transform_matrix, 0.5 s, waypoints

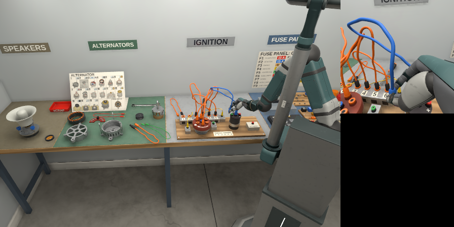R 182 510 1056, -31 63 -71, 84 53 11, 2, tips 15 34 124, 16 58 125, 6 45 63. Base. Camera -979 8 1895, 61 53 -58, 65 -76 -2
matrix: -0.447 0.840 -0.308 0.182 0.563 0.532 0.632 0.510 0.695 0.109 -0.711 1.056; gripper: 0.002; thumb: 0.015 0.034 0.124; index: 0.016 0.058 0.125; middle: 0.006 0.045 0.063
base: 0.000 0.000 0.000

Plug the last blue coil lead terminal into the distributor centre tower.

matrix: -0.502 0.770 -0.393 0.129 0.497 0.629 0.598 0.584 0.707 0.105 -0.699 1.024; gripper: 0.000; thumb: 0.020 0.066 0.110; index: 0.021 0.029 0.109
